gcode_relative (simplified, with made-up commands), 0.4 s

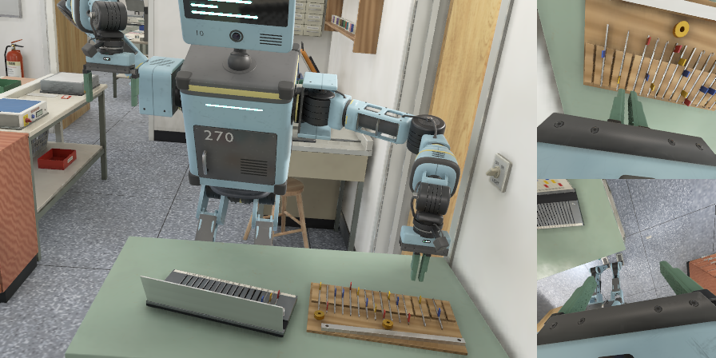R 364 -293 1171, 0 0 -100, 0 -100 0, 110. L 493 536 834, 1 0 -100, -3 -100 0, 8. Base. Camera 1640 227 1477, -93 -7 -35, -10 99 8

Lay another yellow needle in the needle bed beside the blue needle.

T2 G91 G1 X-4.0 Y12.1 Z-22.6 A0.0 B0.0 C0.0 S9.0
